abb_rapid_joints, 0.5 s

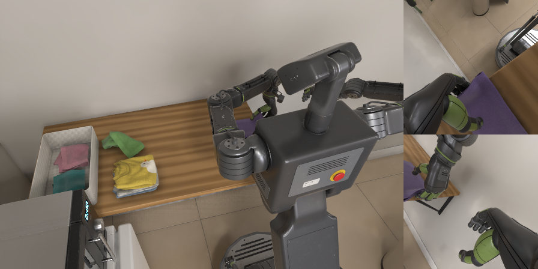R joints 52 93 -70 129 53 -27 34, 418 -315 1000, 24 9 -97, 90 36 26, 53, tips 15 13 125, 21 80 125, 4 80 125, -12 81 121, -27 83 110. L joints 77 -8 -86 64 75 -93 -23, 445 -73 944, 5 64 -76, 7 76 65, 58, tips 15 -9 125, 21 -83 126, 4 -82 126, -12 -82 122, -27 -80 109. Torso joints 477. Base. Camera -444 442 1863, 68 -19 -71, -29 -95 -3
T_ROB_R: MoveAbsJ [52.3,93.5,-69.7,129.1,52.8,-27.0,34.3], vmax, fine, tool0;
T_ROB_R: g_MoveTo 52.5;
T_ROB_R: Set_thumb [15.2,12.8,124.8];
T_ROB_R: Set_index [20.8,80.4,125.2];
T_ROB_R: Set_middle [3.7,80.1,125.4];
T_ROB_R: Set_ring [-12.4,80.8,121.2];
T_ROB_R: Set_little [-27.4,83.1,109.5];
T_ROB_L: MoveAbsJ [77.2,-8.2,-85.6,63.9,74.8,-92.9,-23.4], vmax, fine, tool0;
T_ROB_L: g_MoveTo 57.9;
T_ROB_L: Set_thumb [15.1,-9.4,124.6];
T_ROB_L: Set_index [21.0,-83.2,125.5];
T_ROB_L: Set_middle [3.8,-81.5,125.8];
T_ROB_L: Set_ring [-12.4,-82.5,121.7];
T_ROB_L: Set_little [-27.5,-80.1,109.2];
Set_torso [477.2];
Set_base [0.0,0.0,0.0];

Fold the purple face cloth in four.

T_ROB_R: g_MoveTo 52.2;
T_ROB_R: Set_thumb [15.4,12.5,124.6];
T_ROB_R: Set_index [20.8,80.7,125.3];
T_ROB_R: Set_middle [3.6,80.1,125.6];
T_ROB_R: Set_little [-27.6,82.7,109.4];
T_ROB_L: MoveAbsJ [76.8,-9.3,-85.9,62.3,74.4,-92.4,-23.7], vmax, fine, tool0;
T_ROB_L: g_MoveTo 40.5;
T_ROB_L: Set_thumb [15.1,-17.0,124.5];
T_ROB_L: Set_index [21.0,-73.4,125.6];
T_ROB_L: Set_middle [3.9,-69.7,125.8];
T_ROB_L: Set_ring [-12.4,-72.8,121.7];
T_ROB_L: Set_little [-27.6,-70.6,109.3];
Set_base [-0.1,0.0,0.0];
